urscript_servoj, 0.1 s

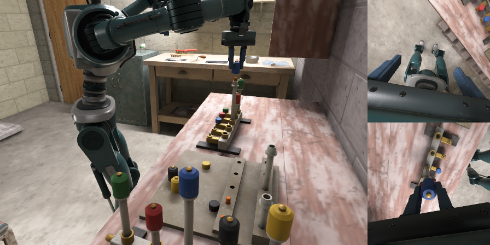R joints 107 46 -97 86 -79 96 -46, 510 -261 286, 0 0 -100, -100 7 0, 29. L joints 121 28 -82 115 -55 98 -88, 301 60 389, 0 0 -100, 0 -100 0, 110. Torso joints 482. Base. Camera 96 -1094 458, 23 89 -40, 97 -25 0
servoj([1.8624, 0.8029, -1.6967, 1.5061, -1.3713, 1.6713, -0.8003]) # right
rq_move(187) # right
servoj([2.1077, 0.4819, -1.4250, 2.0002, -0.9678, 1.7091, -1.5438]) # left
rq_move(0) # left
set_torso([0.482])
set_base([0.000, 0.000, 0.0000])

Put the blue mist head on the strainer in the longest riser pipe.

servoj([1.8585, 0.7700, -1.6907, 1.4727, -1.3685, 1.6705, -0.8045]) # right
rq_move(254) # right
servoj([2.1079, 0.4814, -1.4249, 2.0008, -0.9674, 1.7083, -1.5427]) # left
